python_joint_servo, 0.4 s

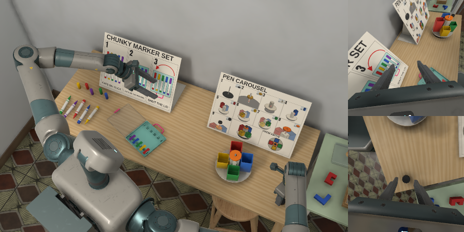R joints 69 62 -77 94 -101 85 -50, 594 -455 56, 0 -1 -100, 99 -14 0, 56. L joints 114 69 -122 122 -93 38 7, 597 280 213, 45 -46 -76, -72 -70 0, 80. Torso joints 671. Base. Camera -186 -591 1775, 39 38 -84, 65 -76 -4
right.servo_j([1.200, 1.077, -1.335, 1.642, -1.756, 1.491, -0.877])
right.gripper.move(0.056)
left.servo_j([1.998, 1.205, -2.136, 2.124, -1.615, 0.655, 0.123])
left.gripper.move(0.080)
torso.move(0.671)
base.move(0.000, 0.000, 0.000)

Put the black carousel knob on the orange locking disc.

right.servo_j([1.149, 1.063, -1.348, 1.614, -1.781, 1.426, -0.902])
